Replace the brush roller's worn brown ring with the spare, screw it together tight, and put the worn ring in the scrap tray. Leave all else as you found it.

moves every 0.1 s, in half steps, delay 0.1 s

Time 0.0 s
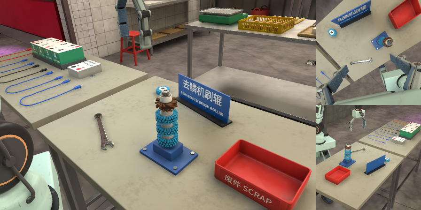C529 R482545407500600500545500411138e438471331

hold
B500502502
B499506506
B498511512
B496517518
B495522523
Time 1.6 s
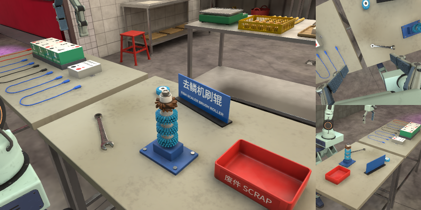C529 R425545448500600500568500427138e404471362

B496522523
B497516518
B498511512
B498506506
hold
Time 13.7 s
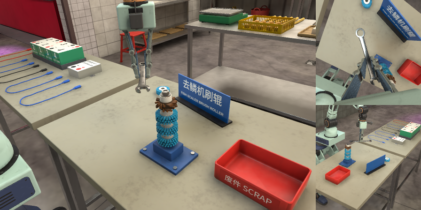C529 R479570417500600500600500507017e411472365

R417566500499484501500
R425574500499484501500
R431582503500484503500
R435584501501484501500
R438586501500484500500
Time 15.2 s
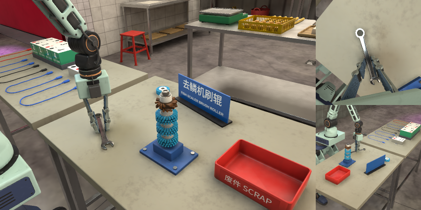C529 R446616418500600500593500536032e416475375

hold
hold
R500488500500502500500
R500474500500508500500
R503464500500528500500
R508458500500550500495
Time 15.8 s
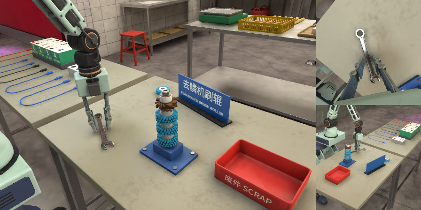C529 R446613418500600500594500533032e414474373

R517446500500572500500
R527436498500588500500
R537436496500596500500
R547438495499598501500
R549438495499598501500
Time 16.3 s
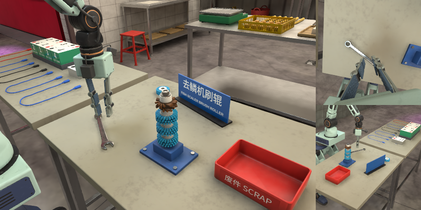C529 R451598417500600501594500466027e407471366

R549438495499598499500
R547438495499596499500
R547440495500596500500
R548440496500598500500
R548440496500596500500
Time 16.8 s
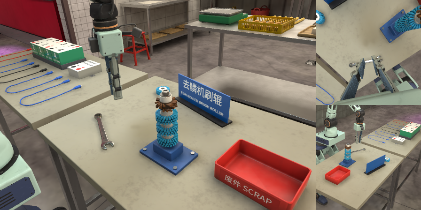C529 R466579416500600500522500403027e406471364

R548442493499596499500
R548446488499598499500
R546452481500598500500
R546460475500598500500
R546468466500596500500
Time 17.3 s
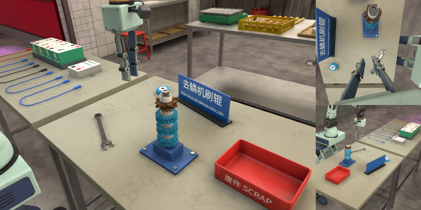C529 R478565412500600500437500422027e409471365

R546476461500596500500
R546482452499598499500
R544488448499596499500
R544494442499596499500
R544498437500596500500
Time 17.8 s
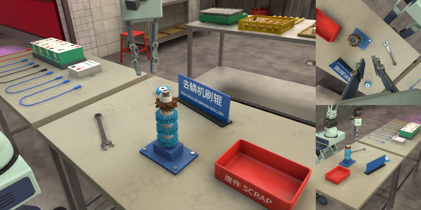C529 R489559402500600500400500492027e412472365

R540502438500592500500
R538500443499584499500
R529500456499564499500
R518500473499542499500
R510500487499522499500
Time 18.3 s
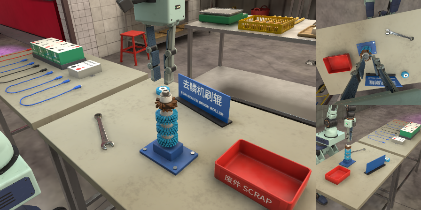C529 R500559386500600500427500568027e417473365

hold
hold
hold
R497514500500498500500
R499526501500496500500
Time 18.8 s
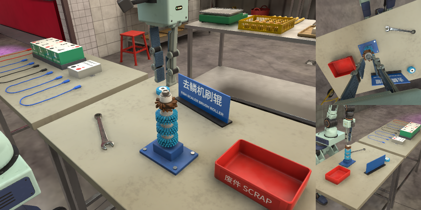C529 R501559385500600500431500572027e417473366

R499532501
R499528501
R500518500
hold
hold
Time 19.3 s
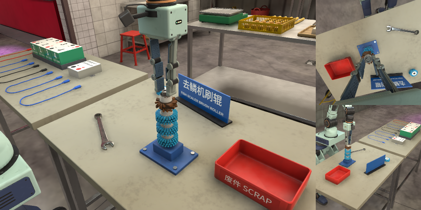C529 R501566385500600500430500571027e418474366

R500500500500500500473
hold
hold
hold
hold
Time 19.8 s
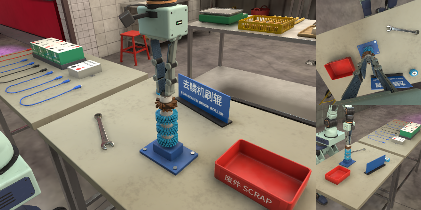C529 R501566385500600500430500571017e418474366

hold
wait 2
R499500501501452501500
R499500501501404501500
R499500501501384501500
R499500501500382500500
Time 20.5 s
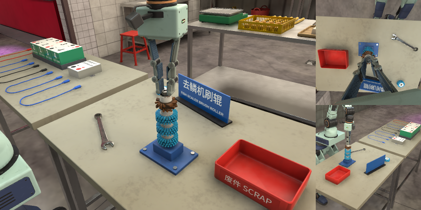C529 R501566385500600500402500522016e418474365

R500500500500384500500
R500500500501384501500
R500500500501382501500
R500500500501382501500
R500500500500384500500
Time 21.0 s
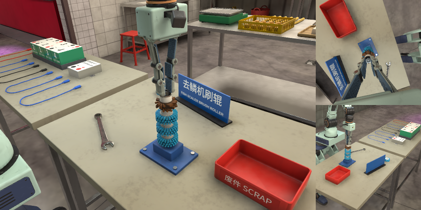C529 R501566385500600500435500424016e419473364

R500500500500384500500
R500500500500384500500
R500500500500382500500
R499500501500382500500
R500500503500382500500
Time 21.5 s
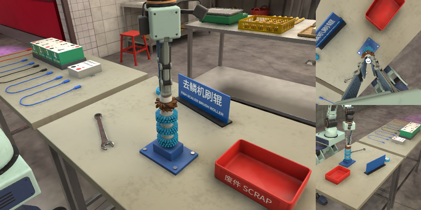C529 R501566385500600500527500404016e419473362

R500500503500384500500
R500500503500384500500
R500500503500382500500
R500500503500382500500
R500500503500382500500
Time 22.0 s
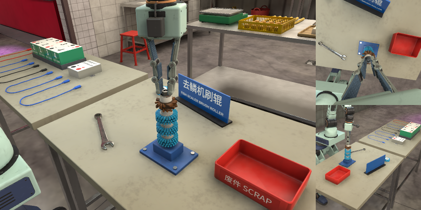C529 R501566385500600500599500490016e419473361

R500500503500382500500
R500500503500382500500
R499500501500384500500
R499500501500382500500
R499500501500390500510
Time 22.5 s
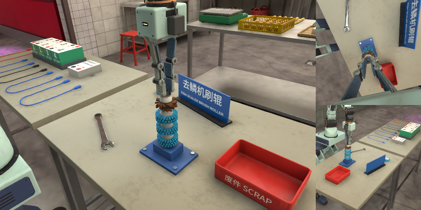C529 R501566385500600500564500577016e419473360

R499500501500432500500
R500500500500474500500
hold
hold
hold
R500496500500548500500
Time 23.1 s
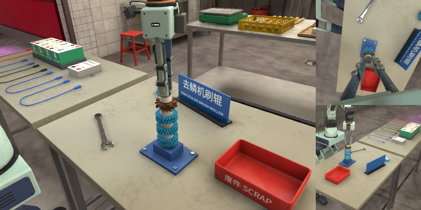C529 R501566385500600500527500596026e420473359

R500494500500596500500
R500496500500616500500
R500498500499616501500
R500500500499616501500
R500500500500616500500
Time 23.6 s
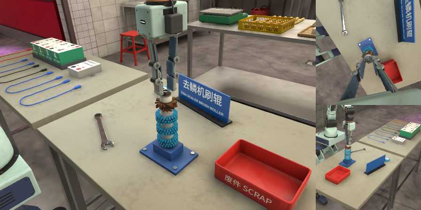C529 R501565385500600500591500540026e419473360

R500500500500616500500
R500500500500616500500
R499502501500616500500
R500500500500616500500
R500500500500616500500
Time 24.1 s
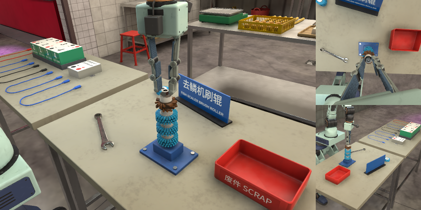C529 R501565385500600500579500438026e419473362

R500500500500616500500
R500500500500616500500
R500500500500616500500
R500500500500616500500
R500500500500616500500
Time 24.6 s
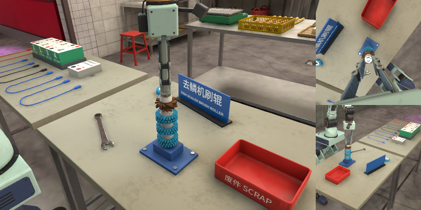C529 R501565385500600500483500402026e418473363

R500500500500616500500e501500499
R500500500500616500500
R500500500500616500500
R499500501500616500500
R500502500500614500500
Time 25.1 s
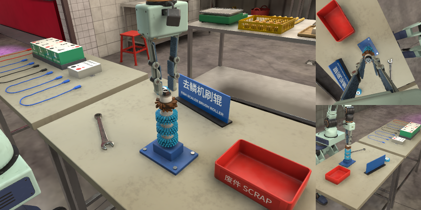C529 R501565385500600500409500460026e418473364

R501502499500616500500
R500504500500616500500
R500504500500608500474
R500502500500574500500
R500500500
